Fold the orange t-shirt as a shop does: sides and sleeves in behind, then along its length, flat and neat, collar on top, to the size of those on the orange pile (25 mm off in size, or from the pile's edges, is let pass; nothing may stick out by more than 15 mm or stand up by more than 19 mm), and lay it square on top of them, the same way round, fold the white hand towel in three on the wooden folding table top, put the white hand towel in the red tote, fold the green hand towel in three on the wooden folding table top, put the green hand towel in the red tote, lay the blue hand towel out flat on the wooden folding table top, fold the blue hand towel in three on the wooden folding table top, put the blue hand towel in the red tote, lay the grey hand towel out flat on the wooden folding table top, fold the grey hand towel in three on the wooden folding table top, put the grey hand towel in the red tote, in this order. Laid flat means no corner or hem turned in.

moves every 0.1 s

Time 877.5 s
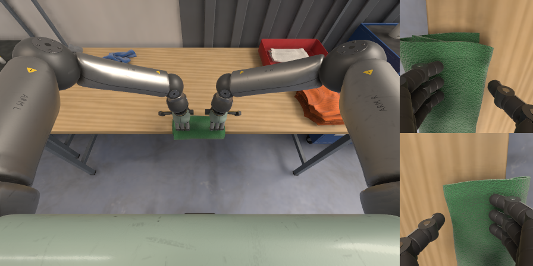C558 R521660371500592538500538408063t500460645i523541647m500540647r477541647e577551319 L480660372500593538501462593062t500540645i523459646m500460647r477460646e424550320 E500557

R499481485509500500500i500507500m500507499r500506500 L499481483509500500500i500492500m500493500r500493500
R500484479511500500500i500502500m500502499r500501500 L500483479511500500500i500499501m500498500
R500487476512500500500i500498500 L499487476512500500500
R500492475513501500500 L500492474513500500500r500501500
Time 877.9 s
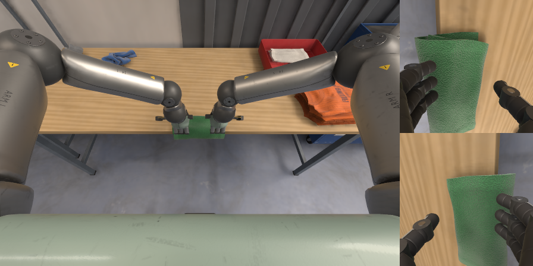C558 R520653364500585552500552415076t500453645i523547647m500546646r477547647e581548319 L480653364501586552501448586076t500547645i523453647m500453647r477453646e419546320 E500557

R500497475513501500500e494505501 L500497475514499500500i500501500e507505502
R500502476513500500500e490509501 L500502477514499500500
R500504478513500500500 L499504478513500500500
R500506478514500500500 L499506478513500500500
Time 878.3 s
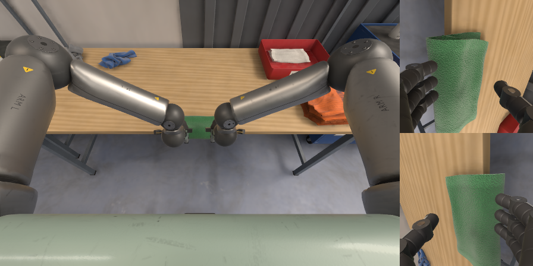C558 R520653355500574568499568426076t500453645i523546647m500546646r477547647e578552320 L479653355500573568500432573077t500547645i523454647m500453647r477454646e423550321 E500557

R500507479514500499500 L500507480513500500500
R500508482512500499500 L501507482512500500500e510543496
R497507485510500501500e504553488 L502507486511500500500e497557488
R499509486511500501500e521567477 L501509487511500500500e486567480
